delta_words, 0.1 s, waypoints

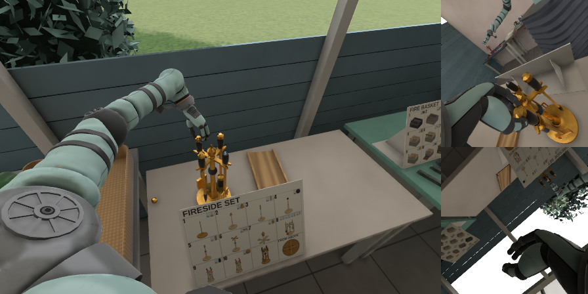R 617 393 80, 73 2 68, -68 5 73, 16, tips 13 25 105, 20 54 105, 6 53 105. L -81 494 561, 0 100 0, -84 0 54, 21, tips 13 -22 105, 20 -57 105, 4 -55 105. Base. Head 32 44. Camera 830, 0 69 72, 100 0 0

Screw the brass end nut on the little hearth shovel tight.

R left 1 up 1 tipaway 0 close 1t500500500i500500500m500500500 L left 2 down 1 away 1 ccw 40 open 13t500507500i500494500m501493500 B500500500 E500500
